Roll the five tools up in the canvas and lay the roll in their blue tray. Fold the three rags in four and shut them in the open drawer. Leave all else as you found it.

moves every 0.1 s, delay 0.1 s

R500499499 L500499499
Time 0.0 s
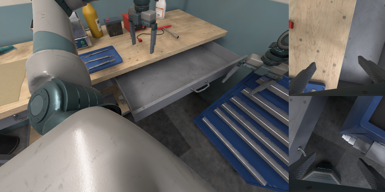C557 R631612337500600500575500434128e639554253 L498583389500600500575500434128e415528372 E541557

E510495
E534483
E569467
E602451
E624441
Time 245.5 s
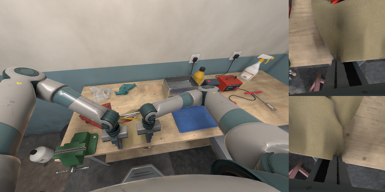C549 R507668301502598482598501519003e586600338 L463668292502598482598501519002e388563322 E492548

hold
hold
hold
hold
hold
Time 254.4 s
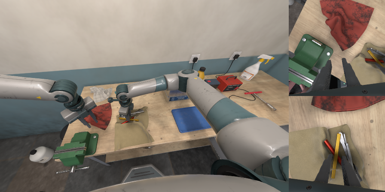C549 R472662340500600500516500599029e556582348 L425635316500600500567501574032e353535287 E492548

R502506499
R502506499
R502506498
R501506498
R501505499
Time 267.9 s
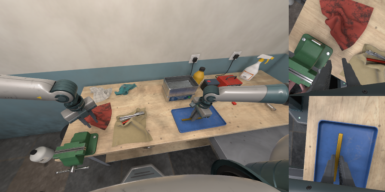C549 R587663337499600500486500599012e652557297 L425635316499600500567501574032e352535287 E492548

R508509499
hold
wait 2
R499498499
hold
R498498499
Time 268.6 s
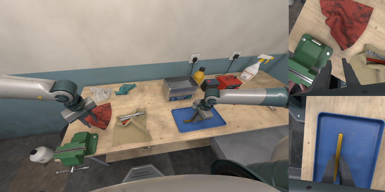C549 R590667337500600500486500599012e653559296 L425635316499600500567501574032e352535287 E492548

hold
R498498499
R498498499
hold
R499498499
hold
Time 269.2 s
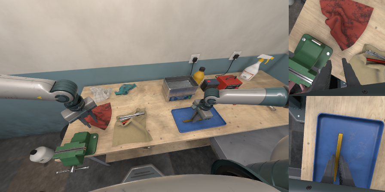C549 R590667337500600500486500599012e653559296 L425635316499600500567501574032e352535287 E492548

hold
R500500499
R500502499
R500504499
R499505499
R499506499
R499506498
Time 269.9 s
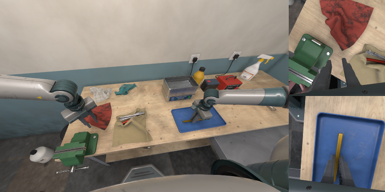C549 R590668337500600500486500599012e652559296 L425635316499600500567501574032e352535287 E492548

R500505498
R500504499
R500498499
R499498499
hold
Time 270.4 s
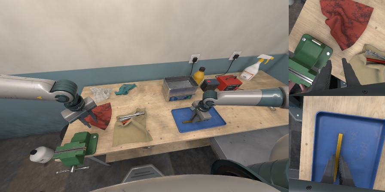C549 R590670337500600500486500599012e652560298 L425635316500600500567501574032e353535288 E492548

hold
hold
hold
R500498499500500500511
R500499499
hold
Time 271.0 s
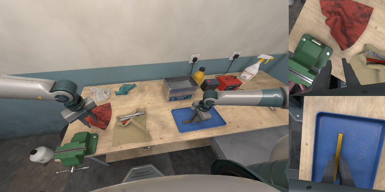C549 R590670337500600500486500599012e652560297 L425635316499600500567501574032e352535287 E492548

R500499499
hold
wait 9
R500492499
R499485498
R499477498
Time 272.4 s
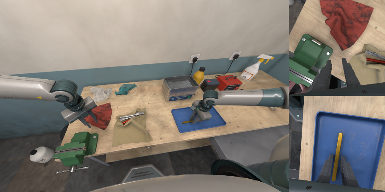C549 R590670337500600500486500599023e652560297 L425635316499600500567501574032e352535287 E492548

R499474498
R498475499
R497478499500500500503
R494483499
R490487500500499500507
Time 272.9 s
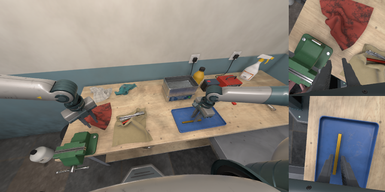C549 R589660337499600500486500599023e654557294 L425635316499600500567501574032e352535288 E492548

R482489500
R474491501500499499503
R466491502500499499500e481494534
R459492504500499500503
R453492504500498500500
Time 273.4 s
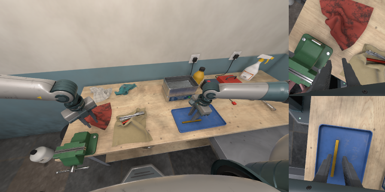C549 R582656338500600500485500599033e651556300 L425635316499600500567501574032e352535288 E492548

R447492505500498500504
R443492505500498500500
R439493506500498500503e452497552
R435494506500497500500
R432494506500497500504
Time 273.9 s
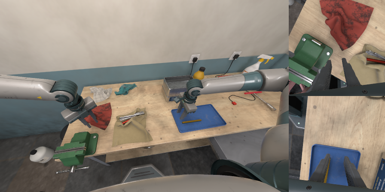C549 R563653340500600500483500598043e636555319 L425635316499600500567501574032e353535287 E492548

R431494506500497501500
R430494506500497501503e436499543
R431495506500497501500
R431495506501497500503
R433496506501497500500
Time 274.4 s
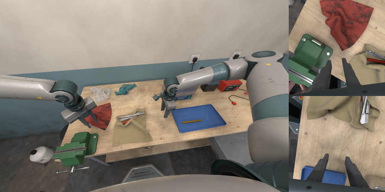C549 R532651343500600500478501598050e611554338 L425635316499600500567501574032e353535287 E492548

R434496506501497500504
R437497506500497501500
R440498505500497501503e442501517
R446498505e447501512
R451498504501498501500
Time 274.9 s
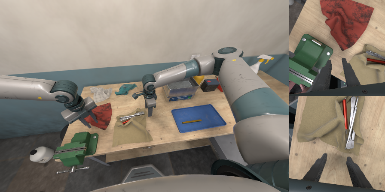C549 R505650346501600500474501597060e585556349 L426635316500600500567501574032e353535287 E492548

R455499504501498501500
R457501503501497501500
R460503502
R462505502500498500500
R468505501500498500500
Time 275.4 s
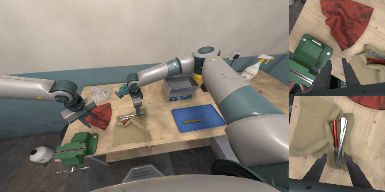C549 R485650348501600500471500596060e566557352 L426635316500600500567501574032e353535287 E492548

R474504501
R484502501
hold
hold
hold
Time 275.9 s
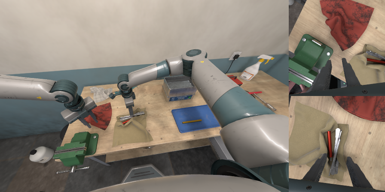C549 R475652349501600500469500595060e556559352 L426635315500600500567500574032e353535287 E492548

hold
hold
hold
hold
R503499499
hold
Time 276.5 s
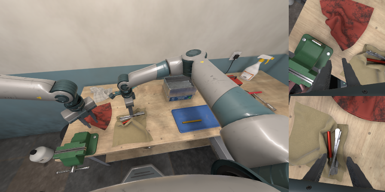C549 R475652349501600500469500595060e556559352 L426635315500600500567500574032e353535287 E492548

hold
hold
hold
R499503494500498500494
R497506489500495501500
R494509483500493501494e489506499
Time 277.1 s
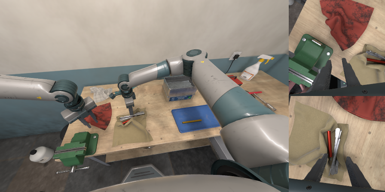C549 R475652349501600500469500595056e556559352 L426635315500600500567501574032e353535287 E492548

R493511480500492500500e487506499
R492512478500492500494e487506499
R493514479500492500500
R494514483500493500494
R496514487500495500500
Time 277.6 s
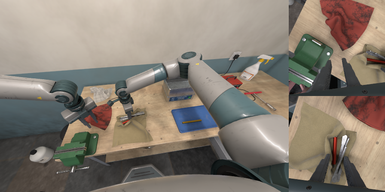C549 R472657341500600500459500591042e552562351 L426635315500600500567501574032e353535287 E492548

R498514492500497500494
R500515495
R501514498500499500495
R501512499
R501507500
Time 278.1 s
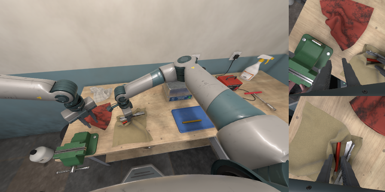C549 R471664338501600500454500589025e549566351 L426635316500600500567500574032e353535287 E492548

hold
hold
hold
hold
hold
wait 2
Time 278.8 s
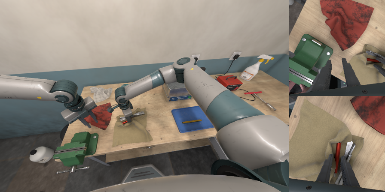C549 R471666338501600500454500589025e549568351 L426635316500600500567501574032e353535287 E492548

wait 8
R501501499
R501502499
R501504499
R501505499
R501506499
R501506499
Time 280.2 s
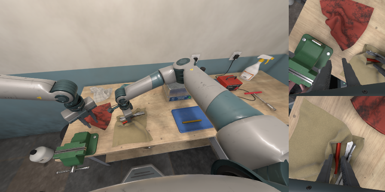C549 R471667338501600500454500589025e549569350 L426635316500600500567500574032e353535287 E492548

R501506499
R501505499
R502505499
R502504499
R501499499
